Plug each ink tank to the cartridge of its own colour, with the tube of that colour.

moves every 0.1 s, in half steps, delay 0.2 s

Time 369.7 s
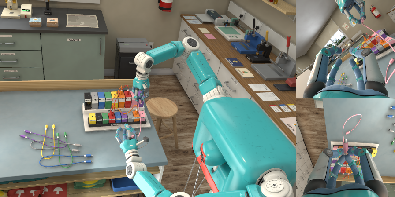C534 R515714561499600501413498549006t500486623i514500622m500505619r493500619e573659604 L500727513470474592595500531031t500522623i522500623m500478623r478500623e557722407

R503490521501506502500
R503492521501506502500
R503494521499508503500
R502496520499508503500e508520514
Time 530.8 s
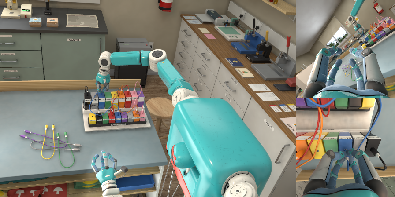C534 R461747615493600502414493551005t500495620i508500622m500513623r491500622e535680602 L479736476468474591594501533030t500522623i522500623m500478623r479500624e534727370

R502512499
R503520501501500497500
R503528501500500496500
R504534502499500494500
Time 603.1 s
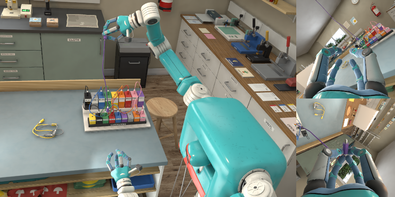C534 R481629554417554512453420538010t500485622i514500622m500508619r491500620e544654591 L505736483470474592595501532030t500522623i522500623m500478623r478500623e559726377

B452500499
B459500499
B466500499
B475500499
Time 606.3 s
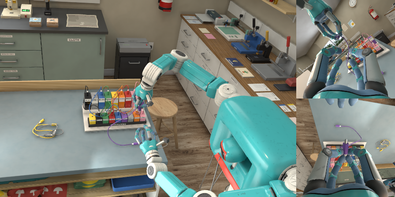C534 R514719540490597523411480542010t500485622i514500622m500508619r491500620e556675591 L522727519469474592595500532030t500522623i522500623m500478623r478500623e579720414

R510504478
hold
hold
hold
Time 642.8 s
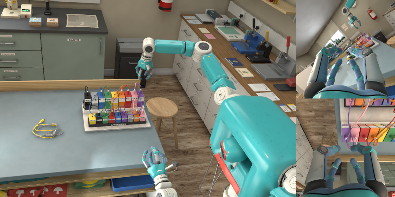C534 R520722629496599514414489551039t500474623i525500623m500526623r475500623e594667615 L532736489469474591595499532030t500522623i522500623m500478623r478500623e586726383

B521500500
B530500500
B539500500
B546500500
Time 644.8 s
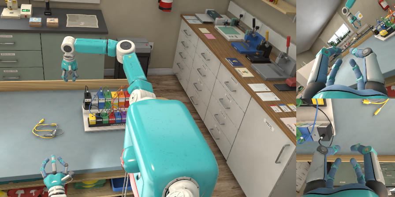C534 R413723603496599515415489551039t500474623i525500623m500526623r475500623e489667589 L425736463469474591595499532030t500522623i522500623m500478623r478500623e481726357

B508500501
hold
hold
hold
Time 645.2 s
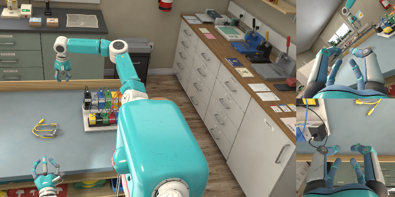C534 R410722602496599514414489551039t500474623i525500623m500526623r475500623e485667588 L423736462469474591595499532030t500522623i522500623m500478623r478500623e477726356

hold
hold
hold
hold
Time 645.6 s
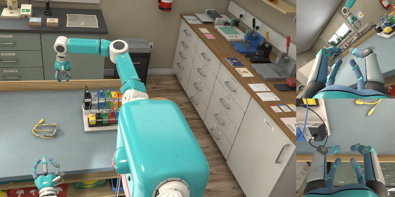C534 R410722602496599514414489551039t500474623i525500623m500526623r475500623e484667588 L422736462469474591595499532030t500522623i522500623m500478623r478500623e477726356

hold
R495506496499488498500
R491514489495474496500
R484524479492456493500
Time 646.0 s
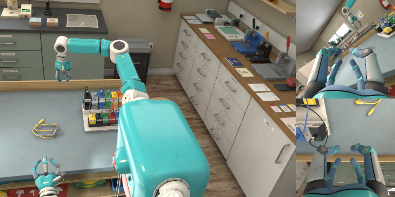C534 R410723602496599514413490548039t500474623i525500623m500526623r474500623e484668588 L423736462469474591595499532030t500522623i522500623m500478623r478500623e477726356

R475532473491442492500
R472538470490434490500
R474538471489434493500
R474538471491432496500
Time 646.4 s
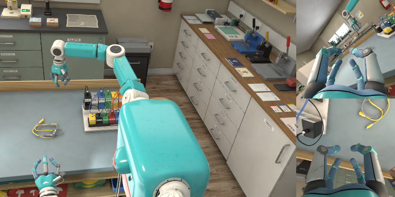C534 R405730596499600506401498510039t500474623i525500623m500526623r474500623e478677588 L423736462469474591595499532030t500522623i522500623m500478623r478500623e477726356

R473538469494432497500
R472540467496430498500
R472542467497430499500
R473540469500432500500
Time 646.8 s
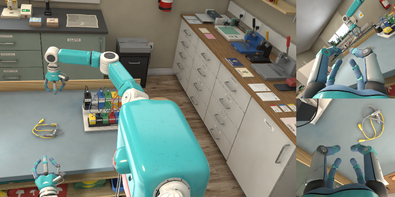C534 R398740588500600500412500453039t500474623i525500623m500526623r474500623e471685586 L423736462469474591595499532030t500522623i522500623m500478623r478500623e477726356

R473538469500430500500
R473540469500430500500
R473540469500430500500
R473538469500432500500
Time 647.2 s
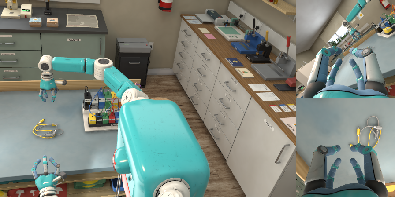C534 R391750581501600500447500415039t500474623i525500623m500526623r474500623e465693582 L423736462469474591595499532030t500522623i522500623m500478623r478500623e477726356

R472538467501430502500
R472540467501430502500
R475540468500432500500
R477536472500438500500e474516474
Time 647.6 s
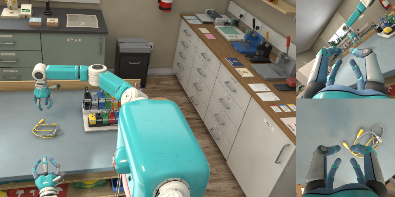C534 R385759574500600500496500400039t500474623i525500623m500526623r474500623e459699576 L423736462469474591595499532030t500522623i522500623m500478623r478500623e477726356

R479528475498446501500
R486520483498460501500
R491512489500474500500
R497506495500486500500
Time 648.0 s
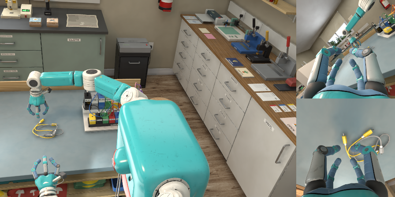C534 R381765570500600500529500404039t500474623i526500623m500526623r474500623e453703571 L423736462469474591595499532030t500522623i522500623m500478623r478500623e477726356

hold
hold
hold
R504512502496500500500
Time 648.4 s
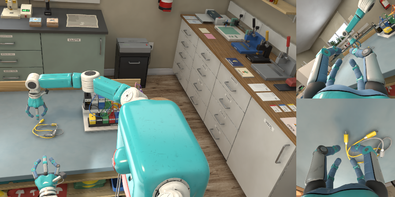C534 R381766569500600500535500406039t500474623i525500623m500526623r474500623e453703570 L423736462469474591595499532030t500522623i522500623m500478623r478500623e477726356

R505528504489496501500
R507544505487494501500
R506550506487496501500
R504542502
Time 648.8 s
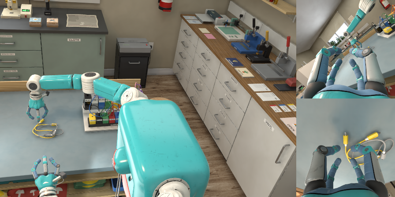C534 R381773570500600492538493408039t500474623i526500623m500526623r474500623e453706569 L423736462469474591595499532030t500522623i522500623m500478623r478500623e477726356

R503530501
R502512499
R501502502
hold
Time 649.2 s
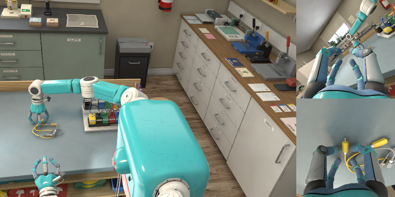C534 R382779570500599490538491408038t500474623i526500623m500526623r474500623e452710567 L423736462469474591595499532030t500522623i522500623m500478623r478500623e477726356

hold
R502498499
Rt500503501i496500500m500496500r504500500
Rt500511500i488500500m500488500r512500500
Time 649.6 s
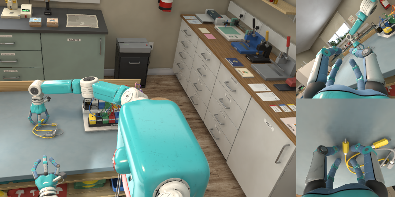C534 R382779570500600490538491408038t500475623i526500623m500526623r474500623e452710567 L423736462469474591595499532030t500522623i522500623m500478623r478500623e477726356

R502498499t500512500m500488500r512500500
Rt500504499i497500499m500496499r503500499
Rt500506497i491500496m500491496r509500496
Rt500507497i490500496m500491496r509500496
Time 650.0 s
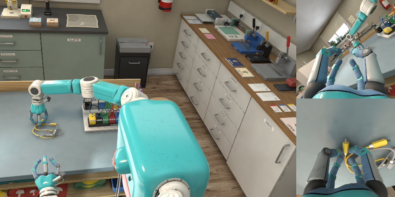C534 R382779570500600490538491408020t500483623i518500623m500517623r484500623e452710567 L423736462469474591595499532030t500522623i522500623m500478623r478500623e477726356

hold
hold
hold
hold
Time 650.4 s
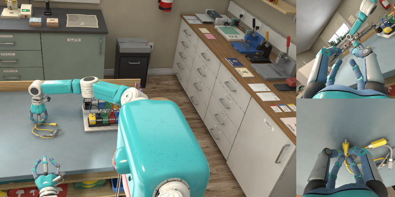C534 R382779570500600490538491408012t500486623i515500623m500511621r490500621e452710567 L423736462469474591595499532030t500522623i522500623m500478623r478500623e477726356

hold
R500474500
R502446499
R504418495502508499500t500504498i492500496m500496498r504500498
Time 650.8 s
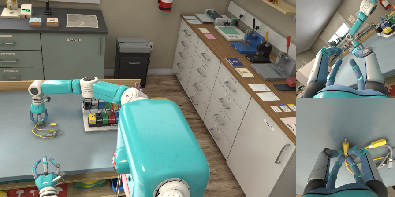C534 R381777570500600490538491408010t500488622i514500623m500511621r490500621e453709568 L423736462469474591595499532030t500522623i522500623m500478623r478500623e477726356

R509402492503520498500t500504498i490500496m500495498r505500498
R512394489505534497500t500505498i489500495m500494497r506500497
R514396485508544498500t500506497i488500494m500492496r507500496
R515394482509550500500t500508497i487500493m500491496r508500496e516448521
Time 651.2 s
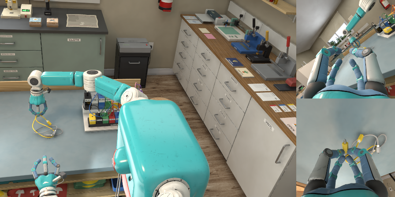C534 R383758568500600493524493403008t500488622i514500623m500510620r491500620e456700574 L423736462469474591595499532030t500522623i522500623m500478623r478500623e477726356

R516394484507550501500t500509496i486500492m500491495r509500495e514444517
R517394486506550506500t500509495i484500491m500490494r510500494e516452516
R518396487506550510500e520458519
R517394490505552518500e527452519
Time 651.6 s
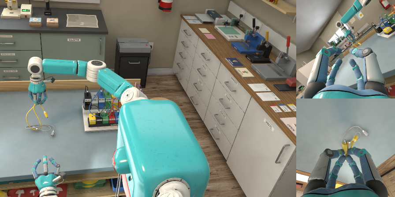C534 R386732565495600500483499401007t500488622i514500623m500508620r492500620e459689578 L423736462469474591595499532030t500522623i522500623m500478623r478500623e477726356

R517396490504552523500
R517392490501550527500
R517394490500548528500
R518396492496548530500 L502498499
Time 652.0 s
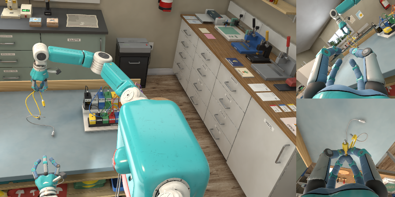C534 R389710563479598508448496415006t500488622i514500623m500508620r493500619e465679582 L423736462469474591595499532030t500522623i522500623m500478623r478500623e477726356

R518394492494550531500
R517394490492548530500
R517396486488546532500
R519398480485546534500
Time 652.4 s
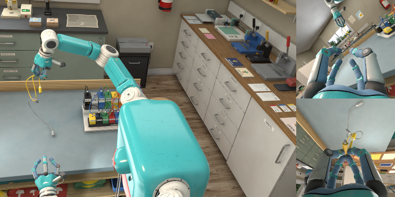C534 R392687561461591514424477439006t500488622i514500623m500508620r493500619e471671583 L423736462469474591595499532030t500522623i522500623m500478623r478500623e477726356

R521400472481544536500
R521404465477540536500
R523404459473540538500
R523408455471538537500
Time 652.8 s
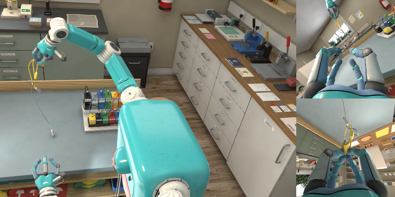C534 R396666554443580516419449470006t500488622i514500623m500508620r493500619e472667583 L423736462469474591595499532030t500522623i522500623m500478623r478500623e477726356

R521410451466534538500e488478486
R521410451464532539500e491470484
R523408452463532537500e490468483
R523414455464528534500e489468481
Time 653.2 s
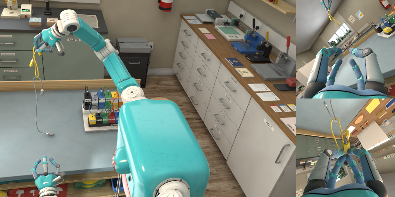C534 R400648545428567515432427502006t500488622i513500623m500508620r493500619e469662580 L423736462469474591595499532030t500522623i522500623m500478623r478500623e477726356

R519422457466524533500e489470481
R515438466471518526500e494474485
R510456478480510518500e500480491
R507476492490506510500
